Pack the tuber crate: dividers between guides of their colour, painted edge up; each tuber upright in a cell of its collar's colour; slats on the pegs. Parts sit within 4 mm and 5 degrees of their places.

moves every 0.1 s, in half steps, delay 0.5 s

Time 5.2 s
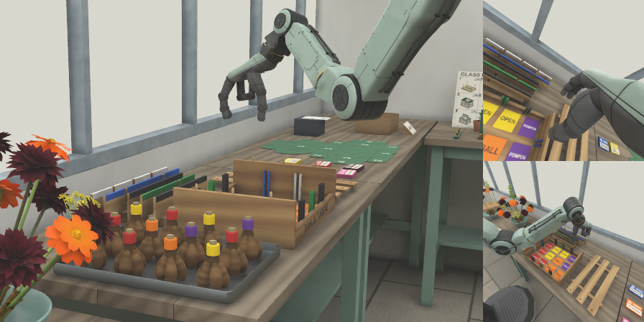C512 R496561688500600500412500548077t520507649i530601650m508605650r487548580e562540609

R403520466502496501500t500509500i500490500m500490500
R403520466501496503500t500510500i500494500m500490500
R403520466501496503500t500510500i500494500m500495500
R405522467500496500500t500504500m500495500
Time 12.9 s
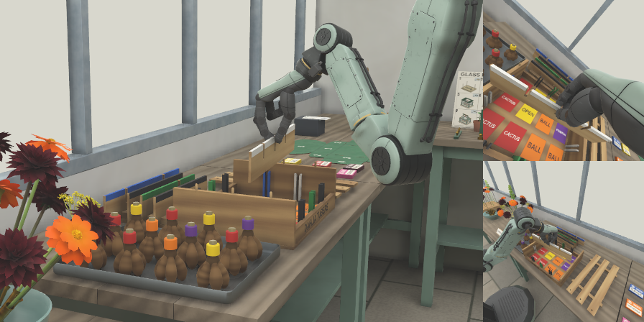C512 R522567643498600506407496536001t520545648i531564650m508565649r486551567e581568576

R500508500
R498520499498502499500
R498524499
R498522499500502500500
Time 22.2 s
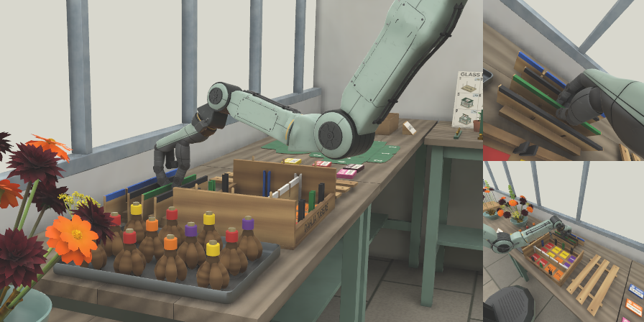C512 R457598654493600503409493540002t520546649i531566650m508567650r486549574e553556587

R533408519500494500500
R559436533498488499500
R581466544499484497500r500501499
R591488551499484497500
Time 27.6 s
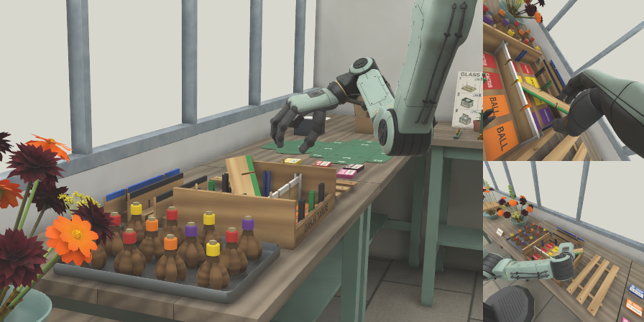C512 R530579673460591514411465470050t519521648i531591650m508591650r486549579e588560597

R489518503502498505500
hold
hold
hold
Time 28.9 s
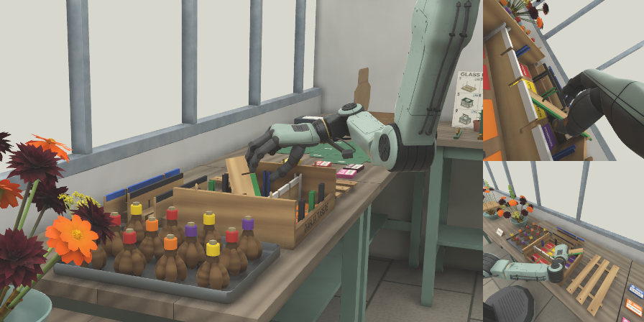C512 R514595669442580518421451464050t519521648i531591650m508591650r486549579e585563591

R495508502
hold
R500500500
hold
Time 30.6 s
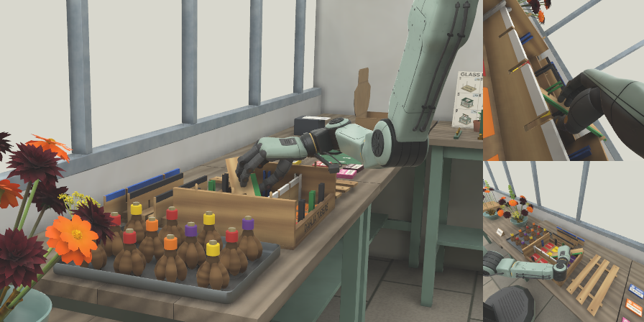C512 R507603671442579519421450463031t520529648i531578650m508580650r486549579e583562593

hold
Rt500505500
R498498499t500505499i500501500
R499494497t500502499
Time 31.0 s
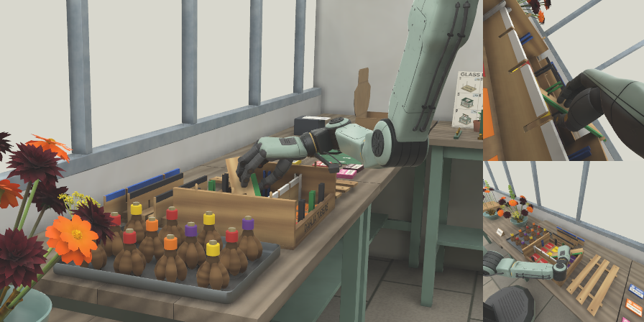C512 R507603671442579519421450463025t520534649i531577650m508579649r486549579e583562593

R498490495t500503499i499499500m500499500
R497488494t500505498i499496499m500497499r500500497
R494486495t500508498i499495499m500496499
R492486494r500500496
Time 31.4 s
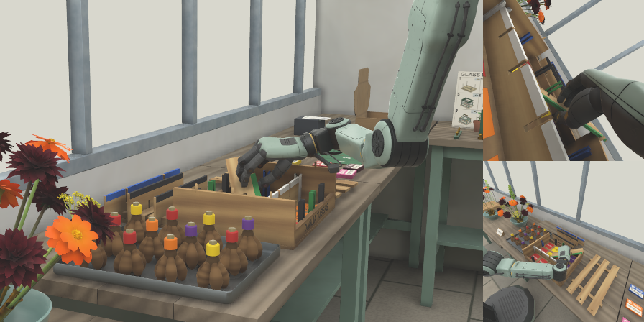C512 R507603671442579519421450463020t520540649i531578650m508579649r486549579e583562593

R490486493r500500497
R488484492i500498500m500499500r500500497
R490480493t500502500m500499500r500501497
R494478495i500498500m500498500r500501497
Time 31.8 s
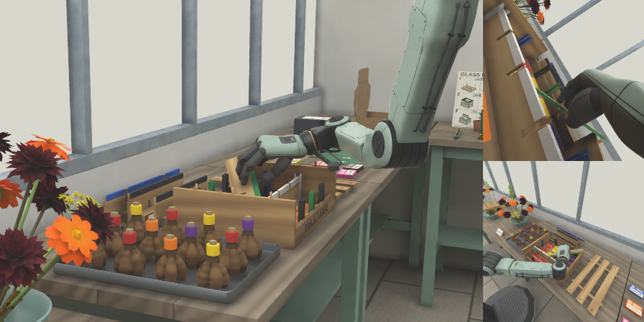C512 R507600670442579519421450464013t520544647i530576649m508577649r486549578e583562592

R497476496t500503499r500501497
R498476499t500504499i500497500m500498500r500501497
R500478500i500498500r500501497
R500482500m500499500
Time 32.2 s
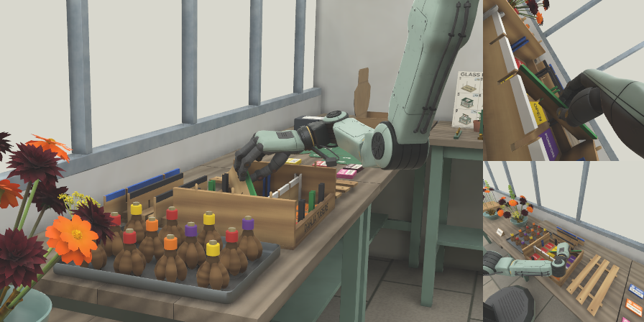C512 R505597668442579519421451463007t520548646i530573649m508575648r486549574e582563590

R500490500t499493503i501500501m500500502r501498511
Rt499495503i501498501m500498501
Rt499498502i500497501m500496501
Rt500503501i500495500m500495500
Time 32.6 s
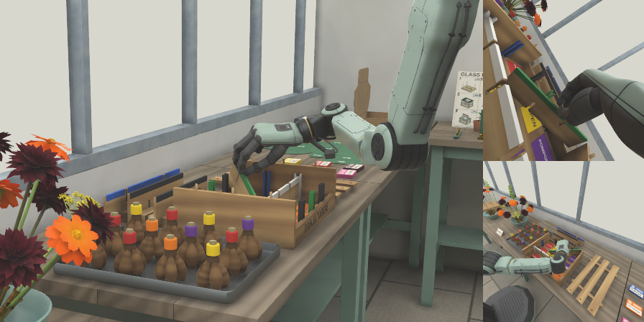C512 R504592668442579519421451463001t520552646i530571649m508573648r486551569e582563590

Rt500503500i500494500m500495500
Ri500494500m500495500
R501500498498502499500t500494500i500502500m500501500
R501502498494508495500t500491500i500504499m500506500
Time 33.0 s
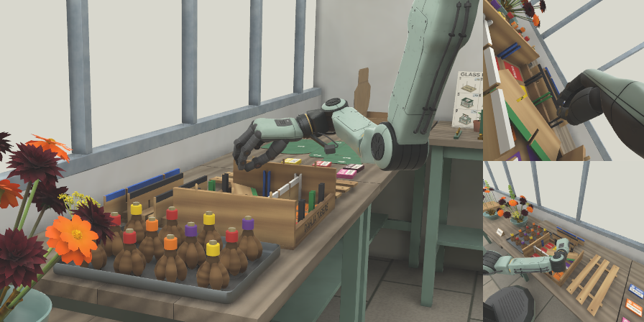C512 R504590668442579519421451463004t519547648i531569650m508571650r487549579e582563590

R502504496489514490500t500488500i500513501m500510500
R504506493487520486500t500489500i500513500m500510500
R505506491483524485500t500489500i500513500m500511500
R505508491481524484500t500489500i500511499m500511500
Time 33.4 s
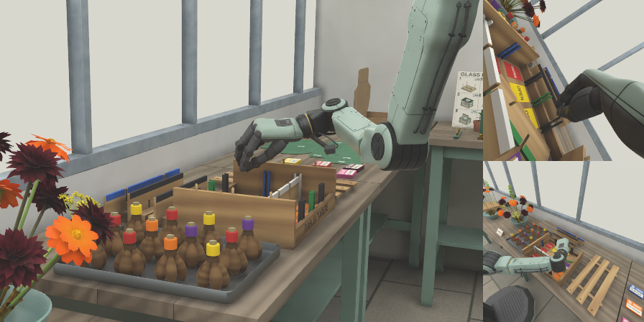C512 R504590668442579519421450464000t519550649i531563651m508565650r487549580e582563590

R505510494483524485500t500489500i500510500m500510500
R505512494483524485500
R505512494483522485500
R505514494485520485500
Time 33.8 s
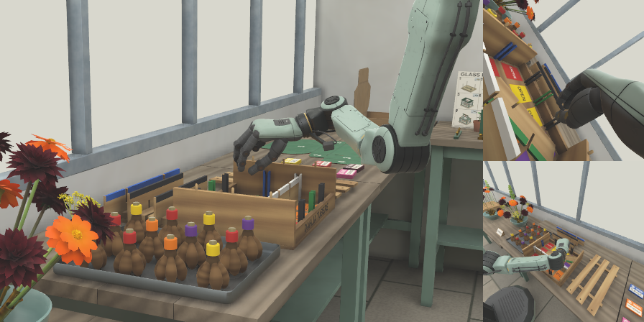C512 R505591667451585518414455478021t519536649i531577650m508577650r487549580e583565585

R505518494485520485500
R505524494487520486500
R505534494489516487500
R507548495493510492500
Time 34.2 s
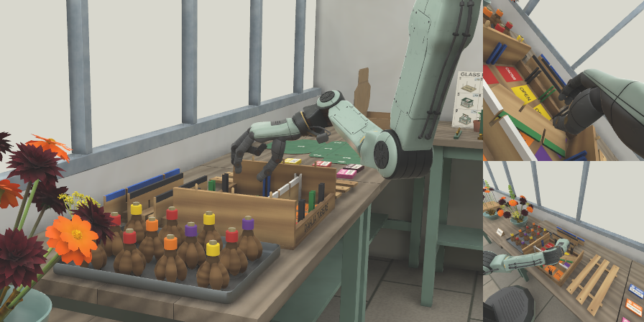C512 R507594665464593513407464500044t519525649i531588650m508588650r487549580e582566582

R506554497496504495500
R505546498499502497500
R503534499
R501526498
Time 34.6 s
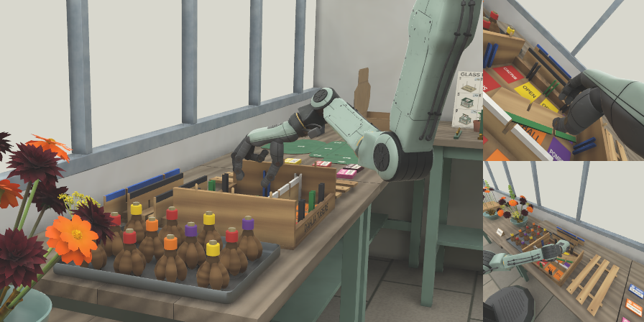C512 R509599663476597507405475518045t519524649i531588650m508588650r487549580e582567580

R494518499500502500500
R483508498500506500500
R477506497500508500500
R475506496500508500500t501501500
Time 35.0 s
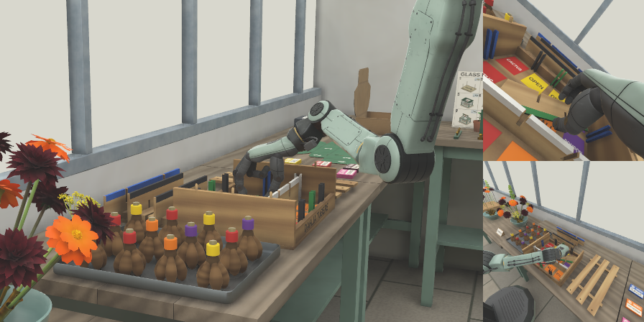C512 R510610663480598505405479522045t519524649i531588650m508588650r487549580e582567578

R473506495500508500500
R473506495501510503500t502502500
R475506496501508503500
R478506495499508502500
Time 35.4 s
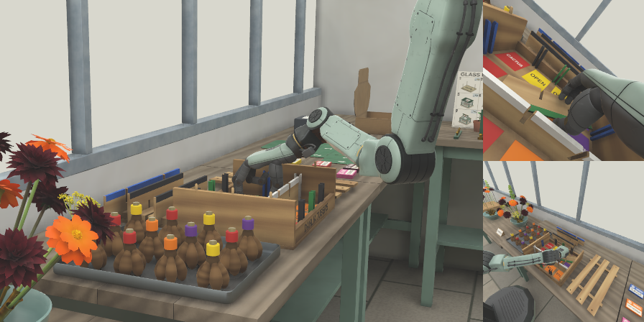C512 R508612663480598505405479525046t518523649i531588650m508588650r487549580e582567577

R479506498499506502500t502502500
R482506500502504501500t503502500
R488506501
R494506499499502502500
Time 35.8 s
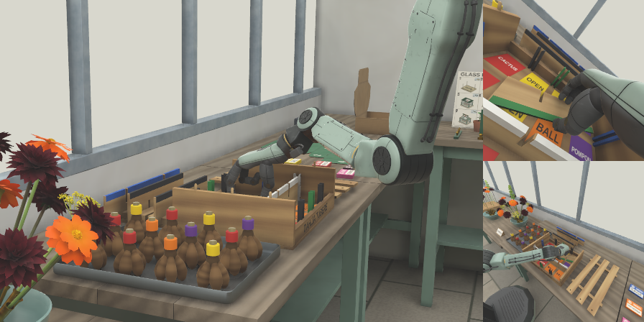C512 R503612662481598507407479531046t518523649i531588650m508588650r487549580e580567576

hold
hold
hold
hold
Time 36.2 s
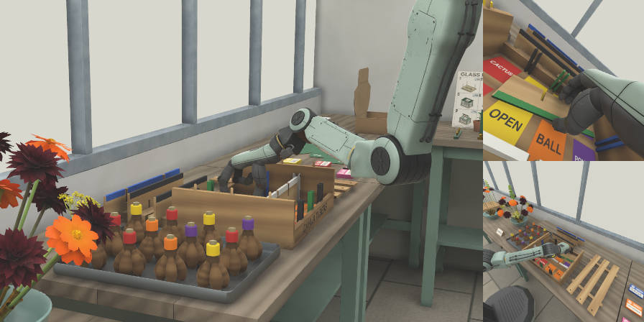C512 R499612662481598508408480534046t520523649i531588650m508588650r487549580e579567576

Rt501501500
hold
hold
R499498497
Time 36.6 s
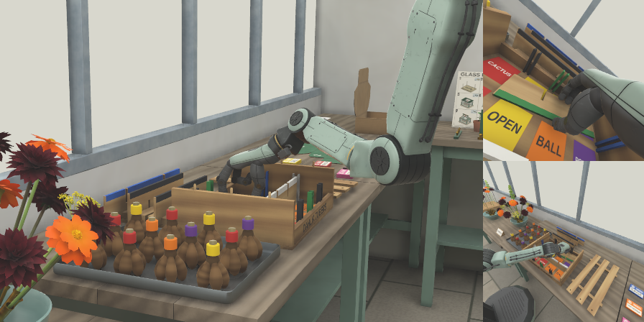C512 R499612662481598507409480535045t520524649i531588650m508588650r487549580e579567576

R502494496502498501500t500500501
R507494495t499499500
R514500491
R510504494
R504508497
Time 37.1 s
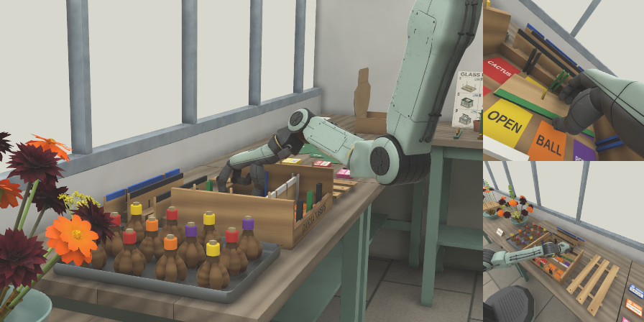C512 R499612662481598507409479535044t520525648i531588650m508588650r487549580e579567576

R501508498
hold
R497506501
R495506502t500498501
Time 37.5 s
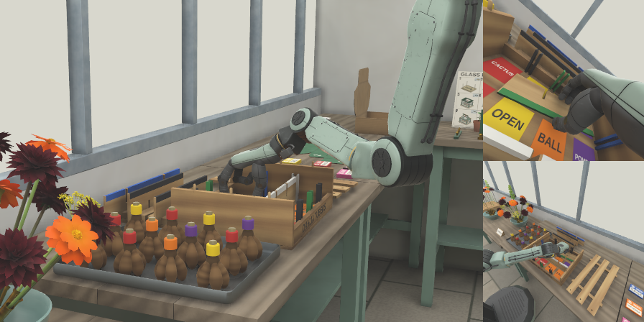C512 R500612661480598508408479534045t520524649i531588650m508588650r487549580e581568574

R492506503
R487506504t499499501
R487508504
R487508504t499501500
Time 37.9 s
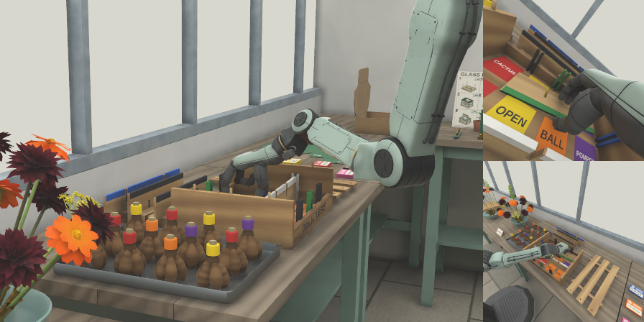C512 R500612660481598508408479534044t520525648i531588650m508588650r487549580e581568574

hold
R493508501t500503499
hold
R497508501t500503499
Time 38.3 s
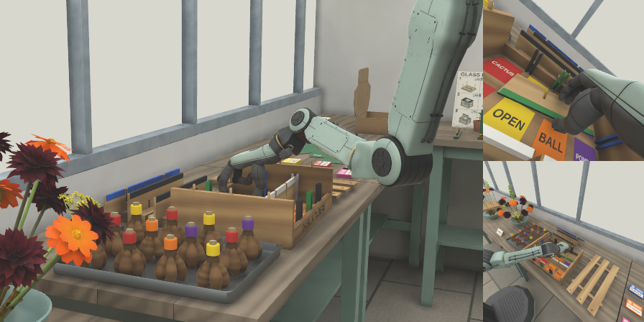C512 R499612661481598508408479534048t519521649i531588650m508588650r487549580e579567576

Rt500503500
hold
Rt501502500
Rt501502500
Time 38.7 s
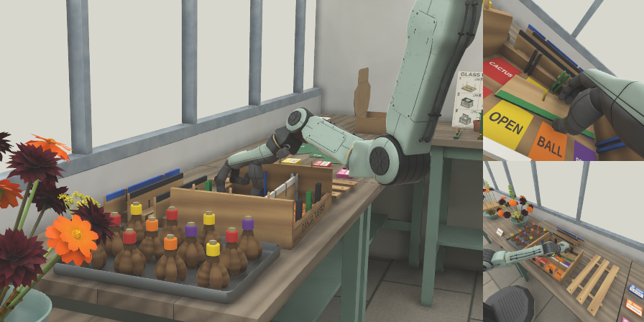C512 R497612661481598508408480534047t519522649i531588650m508588650r487549580e579567576

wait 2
R502484501
R504460500
R510434503500498500500t500499500
R514422503
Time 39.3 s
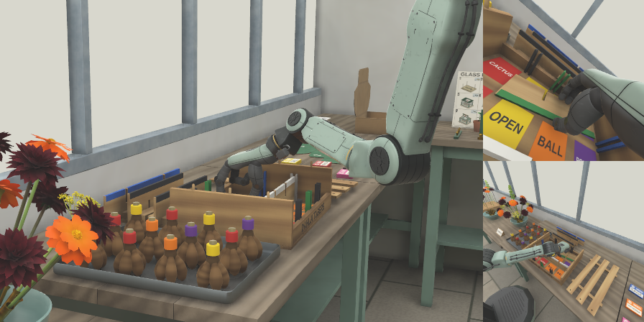C512 R497612662481598508408479534045t519524648i531588650m508588650r487549580e579567576

R512432504
R506454501t500499500
R502476501
hold
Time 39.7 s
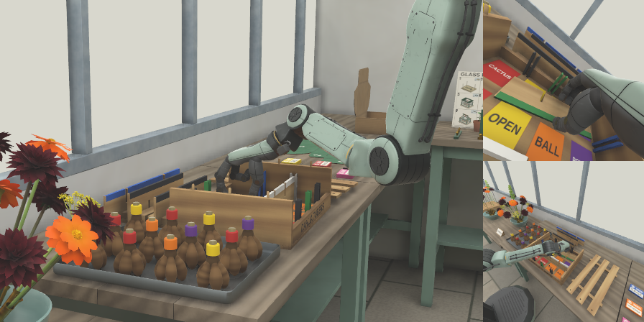C512 R498606662481598508408479534044t520525648i531588650m508588650r487549580e579567577

hold
hold
Rt500499500i500502500
Rt500491502i498511502m499489494
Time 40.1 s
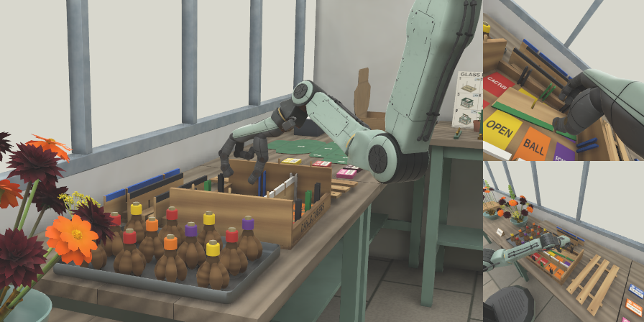C512 R500593662481598508408479533045t520524648i531588650m508588650r487549580e579567579

R500500500t500479502i495524502m498474476
Rt500470500i493526500m499467454
Ri491520497m501479451
Rt500485497i493513496
Rt500493498m501499488
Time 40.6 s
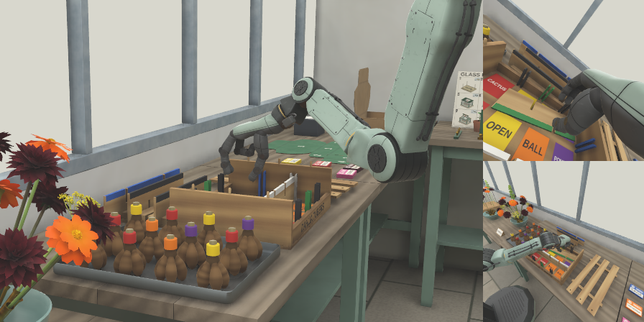C512 R500593662481598508408479533048t519521649i530592651m508585648r487549580e579566579

Ri499504499m500500496
hold
Rt500507501i500496501m500500499
R500504500t500511501i500493502
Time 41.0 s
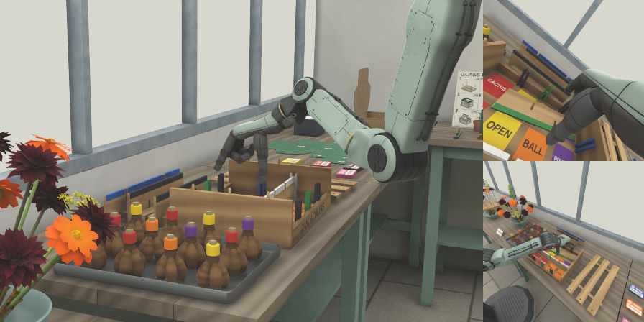C512 R500593662481598508408479533077t519491649i520621650m508553593r487549580e579566579

R500506500t500512500i500490501
R500506500t500510500i500490501
R500504500t500510500i500490500
R500504500t500510500i500490500
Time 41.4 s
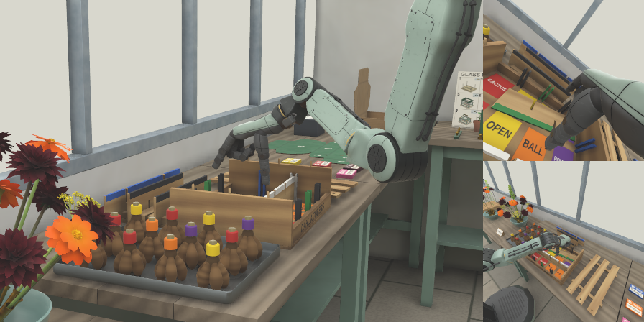C512 R500593662481598508408479533080t519489648i519624649m508553590r487549580e579566579

R500504500t500510495i500490497
R500504500t501511487i500490491
R500506500t502509484i501490486
R500506500t501504489i502491484
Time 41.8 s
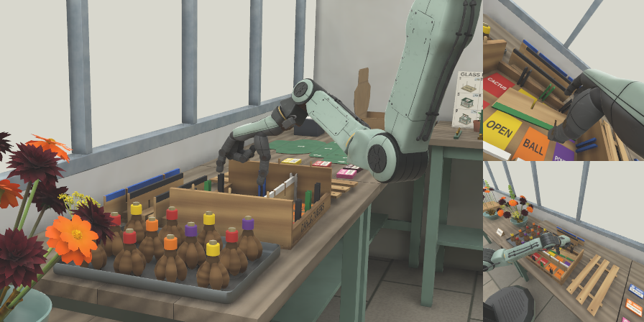C512 R500594662481598507408479533058t519504649i519610650m508553590r487549580e579567578

R500504500t501504492i501496492
R500504500t501504496i501497496
R501506498t501506497i500500502m500500499r500500499
R501506498t500500499i500500498m500500501r499500500
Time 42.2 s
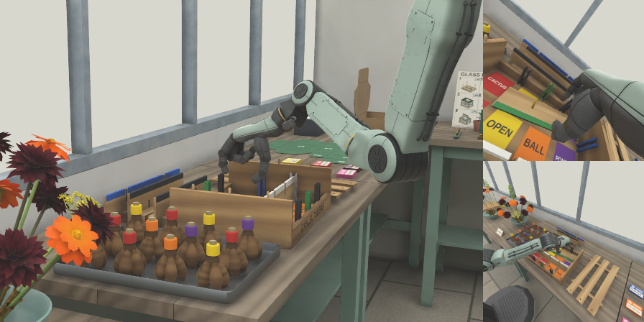C512 R500595662481598508408479533035t521519637i520595641m508553590r487549580e579567578

R500504500t499498502i500500499m500500501
R499504502t499499502i500497499m500500499r500500499
R500504500t500499499i500499499m500500499r501500500
R500504500t500500499i500500499
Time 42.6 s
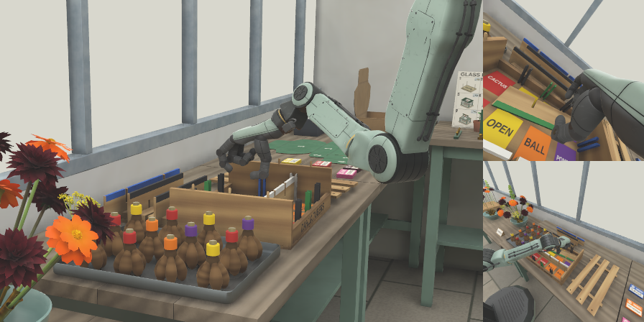C512 R500597662481598507408479533027t522525629i522590632m508553589r487549580e579567578

R500504500t501501499i500500499m500500501r500500501
hold
hold
hold
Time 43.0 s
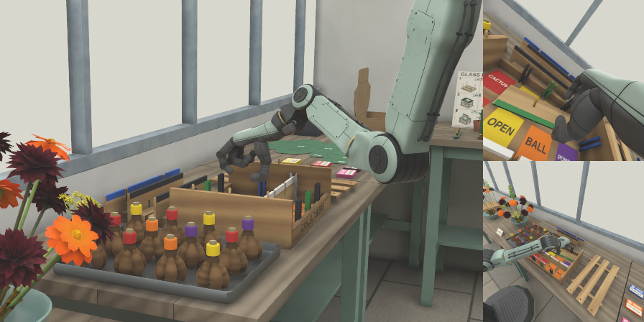C512 R500598662481598507408479533028t521524630i522588631m508553589r487549579e579567578

R502518501498500495500t500504500i500497500
R505536503495500488500t500505500i501495501
R505546503492500485500
R505546503493500483500t500503500i501496500
R505542503495500484500
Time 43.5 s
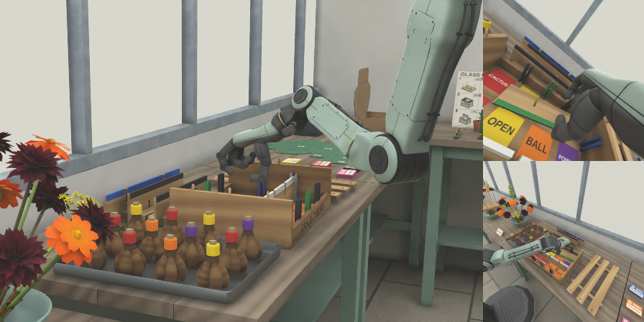C512 R500598662481598508408479533027t522525629i522588630m508553590r487549580e579567578

R504534502497500489500t500502500
R503520499498500495500t500499499i500498499m500500499r500500499
Rt500501499i500496499m500500497r500500497
Rt500501500i499500500m500499500r500499500
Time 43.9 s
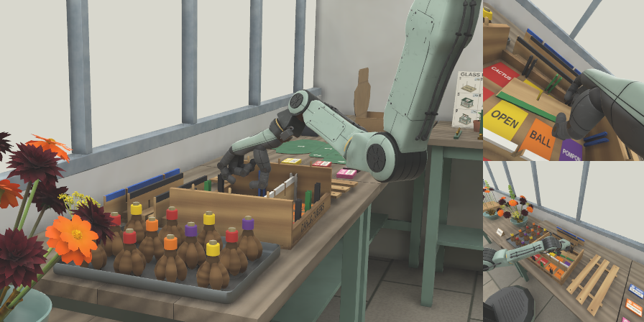C512 R502606662489599503407489534020t522529629i523583631m508553590r487549580e577566580

Rt500501500i500499500m500500501
Ri501498501r500500502
Ri502496498
hold
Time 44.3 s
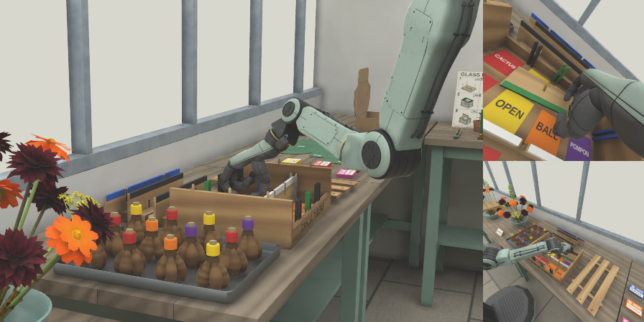C512 R503612663496600501406496534017t522531628i523581630m508553589r487549579e576565582

Ri501496498
Ri501496498
hold
Ri501496498
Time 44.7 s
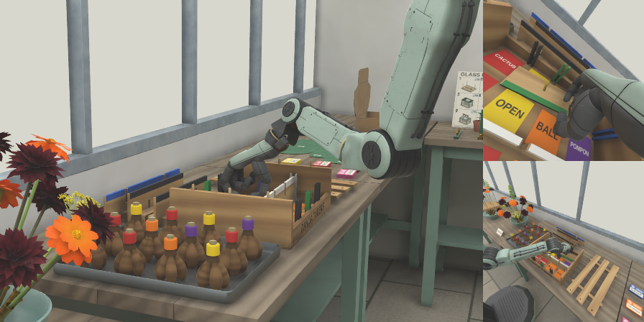C512 R503612663496600501406496534014t522532628i524577630m508552589r487548580e576565581

Ri501497498
Ri501497498
Ri501497498
Ri501497498
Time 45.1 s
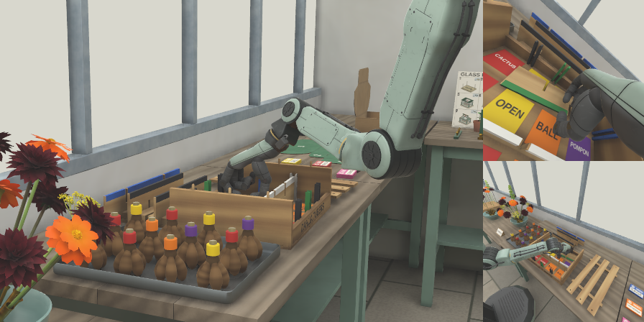C512 R503612663496600501406496534012t522532628i526573627m508552590r487548580e576565581

Ri501497498
Ri501497498
R500502500i500497498
R500516500i500497498
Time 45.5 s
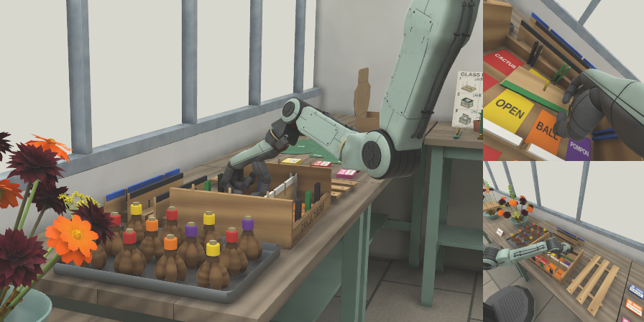C512 R503612663496600501406496534010t522532628i527569624m508552590r487548580e576565581

R500530500i500497498
R501530498i500497497
R501520498i500497497
R498514499i500497497
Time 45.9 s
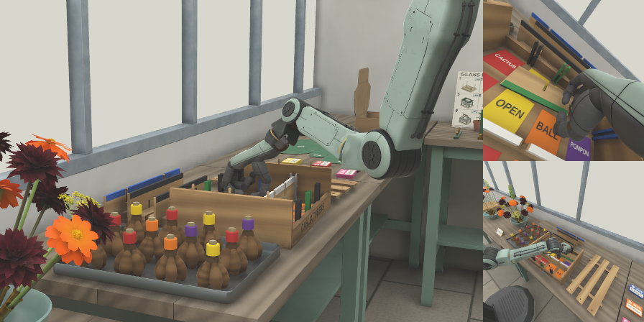C512 R503612663496600501406496534008t522532628i528565622m508552590r487548580e576565581

R498508499i500497497
R500504500i500497497
Ri500497497
Ri500497497
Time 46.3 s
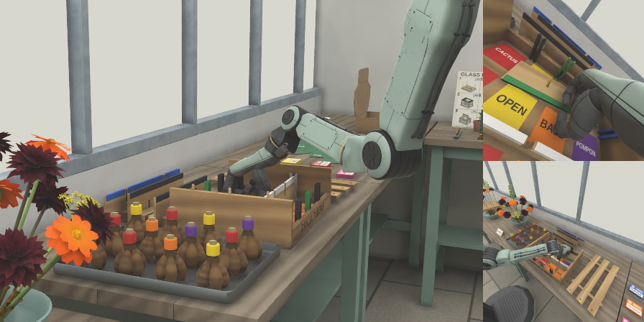C512 R503618662496600501406496534006t522532628i528561618m508552590r487548580e576565581

Ri500498497
Ri500498500
Ri500498497
Ri500498497
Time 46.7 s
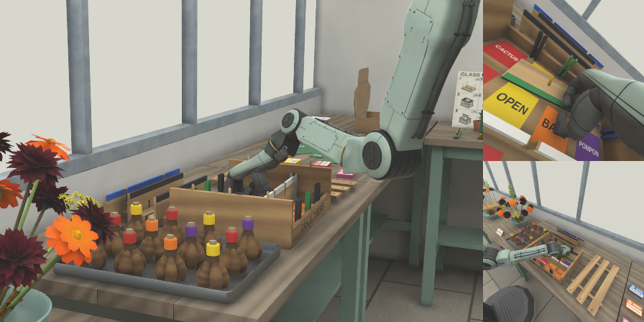C512 R503619662496600501406496534004t522532628i528557614m508552590r487548580e576565581

Ri500498497
Ri500498497
Ri500498497
Ri500498497
Ri500498497
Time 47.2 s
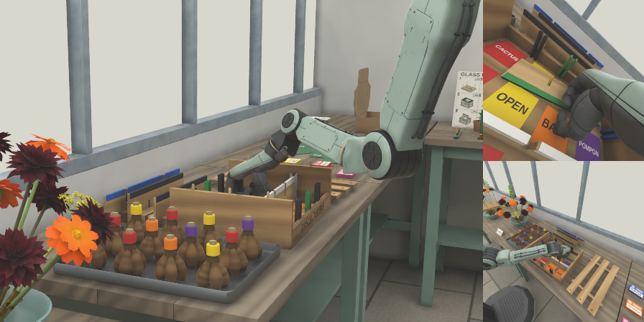C512 R503619663496600501406496534002t522532628i528554611m508552590r487548580e576565581

Ri500498497
Ri500498497
Ri500498497
Ri500498497
